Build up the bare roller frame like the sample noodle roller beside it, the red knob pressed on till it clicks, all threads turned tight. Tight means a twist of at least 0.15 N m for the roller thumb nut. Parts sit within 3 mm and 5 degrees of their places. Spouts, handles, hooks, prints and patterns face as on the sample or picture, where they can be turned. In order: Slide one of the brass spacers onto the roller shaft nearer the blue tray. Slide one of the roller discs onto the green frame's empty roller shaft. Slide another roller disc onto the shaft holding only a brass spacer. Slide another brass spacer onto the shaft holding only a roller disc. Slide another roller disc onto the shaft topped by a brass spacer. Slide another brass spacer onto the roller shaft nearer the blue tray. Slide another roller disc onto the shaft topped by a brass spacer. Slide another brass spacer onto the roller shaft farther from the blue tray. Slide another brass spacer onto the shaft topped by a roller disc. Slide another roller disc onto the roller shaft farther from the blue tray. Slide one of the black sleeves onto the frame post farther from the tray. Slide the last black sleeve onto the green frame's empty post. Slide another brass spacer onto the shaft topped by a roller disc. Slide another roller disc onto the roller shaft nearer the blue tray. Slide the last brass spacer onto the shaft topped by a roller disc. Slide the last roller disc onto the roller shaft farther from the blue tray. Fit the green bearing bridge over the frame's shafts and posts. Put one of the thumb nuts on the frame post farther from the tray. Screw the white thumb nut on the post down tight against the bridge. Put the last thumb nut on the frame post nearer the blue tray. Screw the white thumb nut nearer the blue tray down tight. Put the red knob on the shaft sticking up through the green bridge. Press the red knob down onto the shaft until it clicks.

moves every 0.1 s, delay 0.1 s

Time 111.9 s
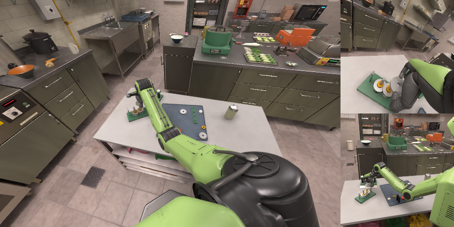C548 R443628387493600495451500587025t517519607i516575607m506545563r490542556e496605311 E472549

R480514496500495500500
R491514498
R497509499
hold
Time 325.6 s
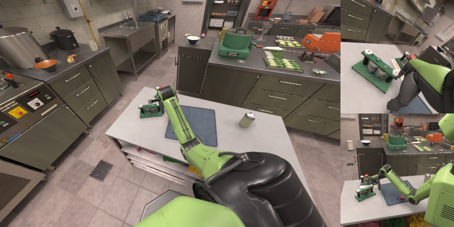C548 R485633383500600500478500598048t515503625i515588625m507543574r490540566e524621304 E472549

R494500488500497500500
R491500491500496500500i502501500
R489500496500496500500
R489500501499496500500i499502500
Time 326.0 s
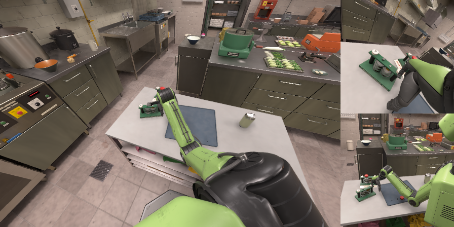C548 R482634379500600500473500596048t515503625i517588626m507543574r490540566e522622302 E472549

R490500506500497500500i498502500
R492500510500498500500
R495500512500500500500i498504499
R499500514500501500500i498506499
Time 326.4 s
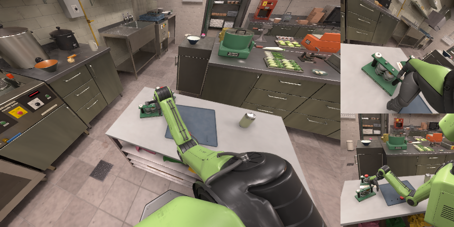C548 R478634383500600500470500596046t515503625i516585626m507543574r490540566e519620304 E472549

R504500512500503500500i498507499
R510500510500504500500i497508499
R514500505500505500500
R514499500501504500500
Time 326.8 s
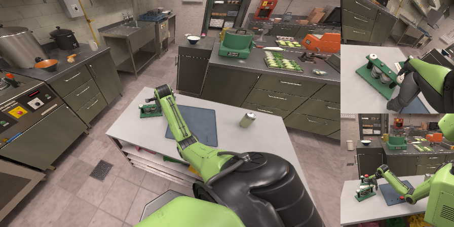C548 R480634386500600500475500597052t515503625i514596625m507543574r490540566e520618306 E472549

R512499494501503500500i499496500
R509500490500502500500i500494501
R504500487i501493501
R500500487500499500500i502493501
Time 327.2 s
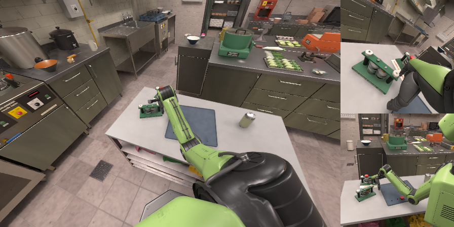C548 R484633383500600500478500597051t515503625i512594625m507543574r490540566e523621304 E472549

R496500488500497500500i502494501
R492500491500496500500i502496501
R489500497499496500500i502499501
R489501501499496500500i501502500
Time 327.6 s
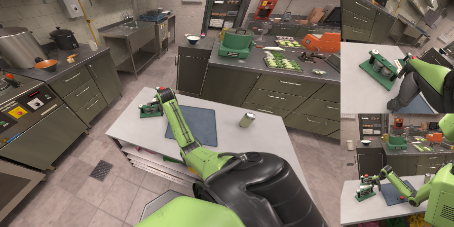C548 R481634380500600500472500596048t515503625i515588626m507543574r490540566e522622302 E472549

R490500506
R491499510500498500500
R495499512500500500500i499505500
R499500513i499507499
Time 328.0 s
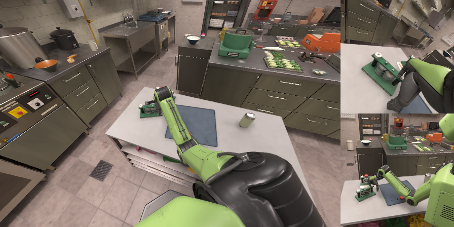C548 R478634383500600499470501596047t515503625i516586626m507543574r490540566e519620305 E472549

R504500512501503500500i498507499
R510500510501504500500i498507499
R513500505500505500500
R514500499500504500500
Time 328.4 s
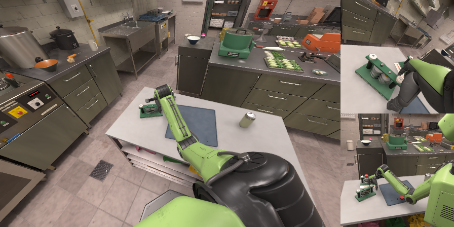C548 R481634386500600500475500597052t515503625i515596625m507543574r490540566e520618306 E472549

R512500494500503500500i499496500
R509500490500502500500i499494500
R504500487i500492501
R500500486500499500500i501492501
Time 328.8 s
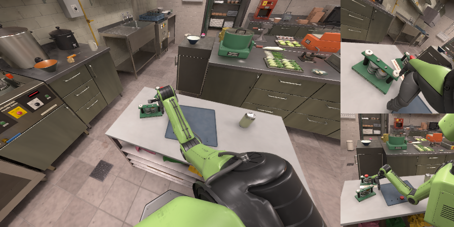C548 R484634383500600500478500598051t515503625i512594624m507543574r490540566e523621304 E472549

R495500488500497500500i502494501
R492500492500496500500i502497501
R490500497500496500500i501500501
R489500501500496500500i500502500
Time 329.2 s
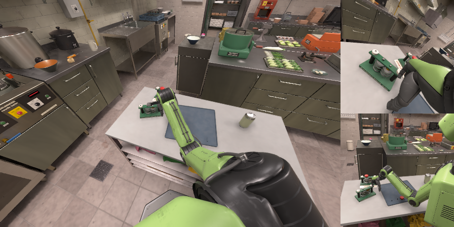C548 R481634380500600500472500596048t515503625i515588626m507543574r490540566e522622302 E472549

R490500506500497500500i500502500
R491499510
R494499512i501506499
R499500514500501500500i500509499
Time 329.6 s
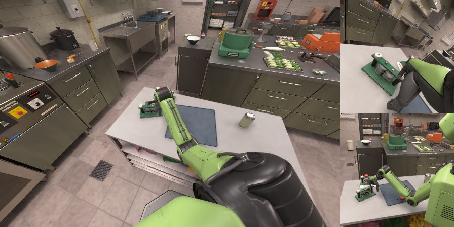C548 R478634383500600500470500596046t515503625i516585626m507543574r490540566e519620304 E472549

R504500512500503500500i499509499
R509500509500504500500i498508499
R513500505500504500500
R514499500500504500500
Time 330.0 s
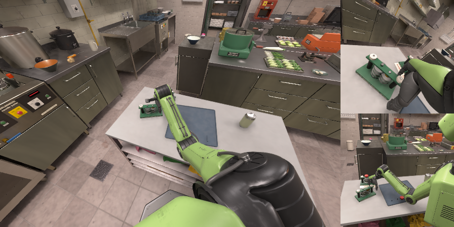C548 R480634386500600500474500597052t515503625i516597625m507543574r490540566e520618306 E472549

R512499494500504500500i498496500
R509500491i499494501
R505500493i500491501
R501500497i501491501
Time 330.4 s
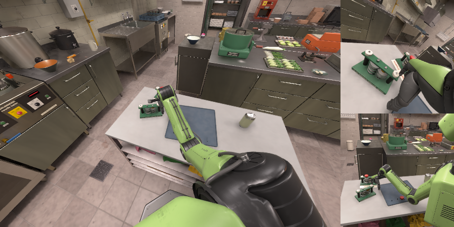C548 R484633384500600500478500598051t515503625i513594625m507543574r490540566e523620305 E472549

Ri502493501
Ri502495501
R499500498
R499500494500499500500i502497501
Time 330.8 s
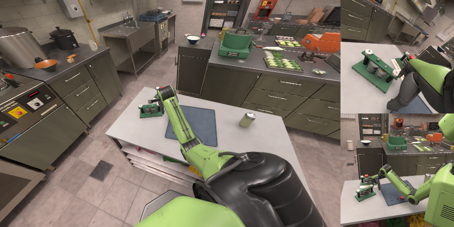C548 R484633384500600500478500598048t515503625i514589625m507543574r490540566e523620305 E472549

R498501489500498500500
R494501489500497500500i502500500
R492500492500496500500i501501500
R490500496500496500500i500502500
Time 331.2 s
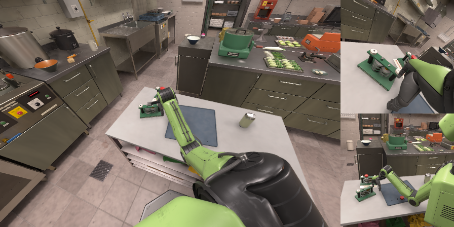C548 R483634380500600500474500597047t515503625i516588626m507543574r490540566e523622302 E472549

R489500501500496500500i499503500
R490500506
R492499510500499500500
R495499512i500505499
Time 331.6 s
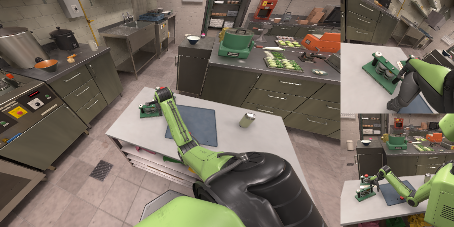C548 R479634381500600500471500596045t515503625i515583626m507543574r490540566e519621304 E472549

R498500514500501500500i500509499
R502500513501502500500i499514499
R507500511501504500500i498518499
R513500507500505500500i497515498
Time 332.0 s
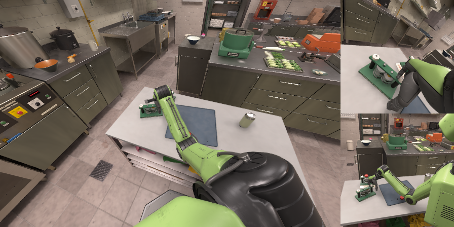C548 R480634386500600500474500596051t515503625i517595625m507543574r490540566e520619306 E472549

R516500501500505500500
R514500494i497500499
R510500490500502500500i498495501
R505500488i499492502
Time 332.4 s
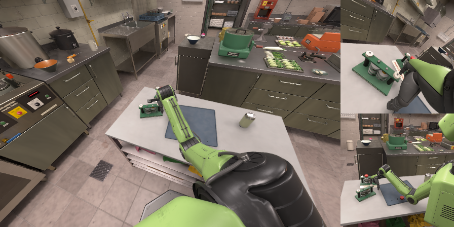C548 R484634384500600500477500597055t515503625i513603623m507543574r490540566e523620305 E472549

R501500487500499500500i501489502
R496501487500497500500i503488502
R491501490499496500500i504489502
R488500496499496500500
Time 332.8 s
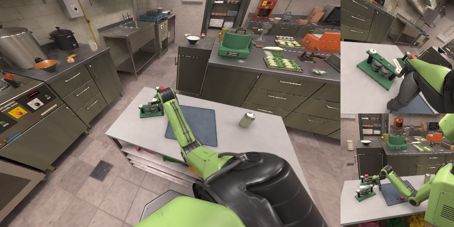C548 R482634379500600500474500597048t515503625i515589625m507543574r490540566e523622302 E472549

R488500501500496500500i501499501
R490500506500497500500i500502500
R491499509500498500500
R494499512
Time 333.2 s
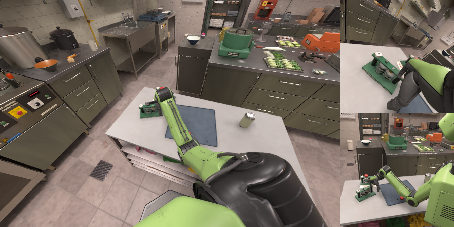C548 R479634382500600500470500596047t515503625i515587626m507543574r490540566e519620304 E472549

R499500512500501500500i500503500
R504500511500503500500i499504500
R508500509500504500500i499505499
R513500505500504500500
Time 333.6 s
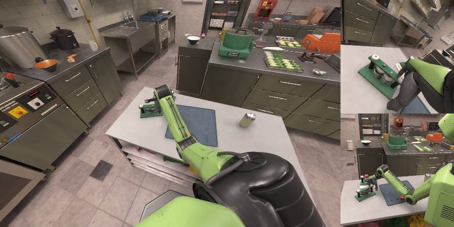C548 R479633386500600500473500596050t515503625i517592626m507543574r490540566e519618306 E472549

R515500500500504500500i497500499
R514500494500504500500
R512500490500503500500i497492501
R508502491i498489502
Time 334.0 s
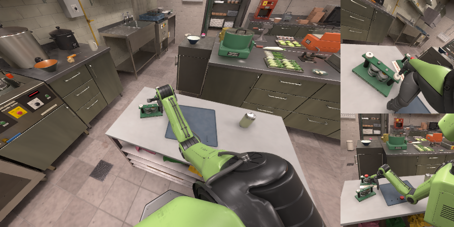C548 R484633384499600501478499597052t515503625i513597624m507543574r490540566e522620305 E472549

Ri500488502
R500503499i502490501
Ri502493501
R499500499i502497500
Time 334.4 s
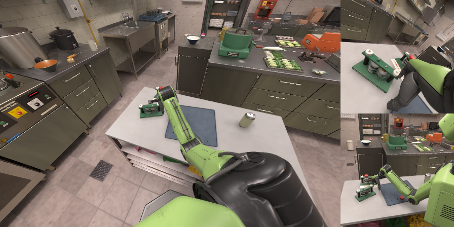C548 R484634384500600500478500598047t515503625i513586625m507543574r490540566e523620305 E472549

R499500497i502500500
R500501495i502502500
R500501494500499500500i502502500
R498500494i502502500
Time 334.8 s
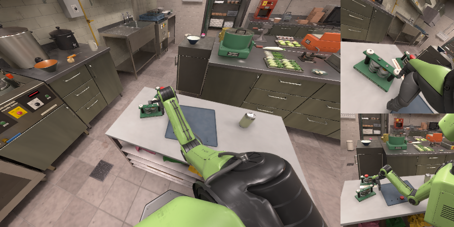C548 R485634382500600500478500597047t515503625i515587625m507543574r490540566e524621303 E472549

R496500495500498500500i501502500
R496500495i501503500
R496500496500498500500
R494500497500498500500i500502500
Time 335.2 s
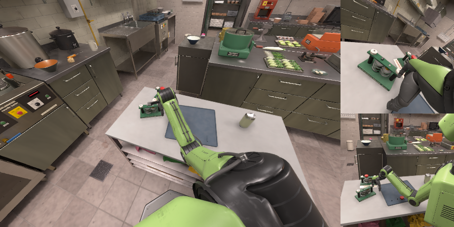C548 R483634380500600500475500597048t515503625i516590625m507543574r490540566e523622302 E472549

R494500499500498500500i499501500
R495500501500498500500
R495499502500498500500
R494499502500498500500
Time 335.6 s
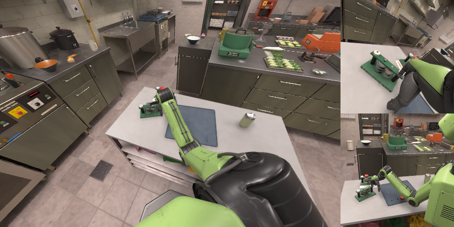C548 R481634380500600500472500596048t515503625i515589626m507543574r490540566e521622302 E472549

R494500503
R495500504500499500500
R497500505i499504500
R497500506
